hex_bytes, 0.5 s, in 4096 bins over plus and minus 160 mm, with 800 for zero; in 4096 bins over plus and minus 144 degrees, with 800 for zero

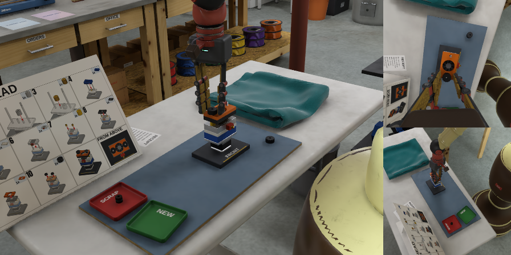R 27 466 987, 0 100 0, 87 0 -49, 33. Camera 631, -3 47 88, 100 6 0

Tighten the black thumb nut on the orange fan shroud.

8077FB800805802478BFA
